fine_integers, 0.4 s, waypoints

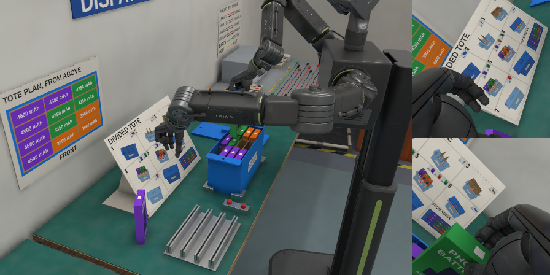R 410 -29 317, 0 0 -100, 97 -24 1, 17, tips 13 25 104, 20 54 105, 5 54 105, -8 34 49, -17 32 45. L 563 361 302, 0 0 -100, -65 76 0, 36, tips 12 -15 104, 20 -64 105, 5 -63 105, -8 -34 55, -18 -33 50. Base. Camera 333 1273 839, 13 -87 -47, -99 -16 2
41032,-2935,31663,24673,19357,18,1664,1292,2497,10431,1999,5428,10472,506,5415,10517,-795,3440,4876,-1688,3210,4534,56292,36114,30220,-10834,29485,18,3604,1246,-1488,10449,2018,-6358,10506,494,-6346,10500,-841,-3385,5539,-1798,-3319,5028,0,0,0

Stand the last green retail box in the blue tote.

38560,-399,31097,24789,19288,-73,204,1484,4336,9820,1885,4617,10259,492,4517,10151,-808,3459,4838,-1636,3204,4558,56286,36081,30207,-10833,29485,13,3646,1260,-1430,10450,2016,-6364,10504,491,-6337,10500,-865,-3428,5467,-1776,-3328,5033,-1,-10,0
